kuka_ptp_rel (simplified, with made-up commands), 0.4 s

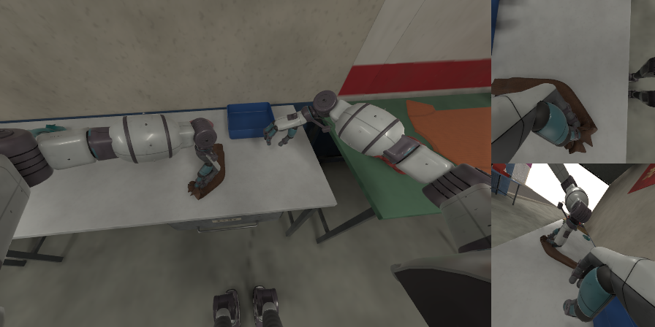R joints 60 51 -50 92 108 -63 -64, 667 -198 921, 2 25 -97, 10 96 25, 37, tips 22 29 153, 30 86 155, 6 87 154. L joints 89 39 -99 104 74 -85 16, 524 159 841, -46 59 -66, -40 53 75, 0, tips 22 -45 154, 30 -64 155, 7 -61 153. Torso joints 521. Base. Head -6 54. Camera 157 -7 1484, 58 -6 -81, -10 -100 0

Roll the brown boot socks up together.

R: GRIP(37.0)
L: PTP_REL {A1 0.05, A2 -0.75, A3 -0.21, A4 -0.79, A5 0.32, A6 -0.77, A7 -0.47}
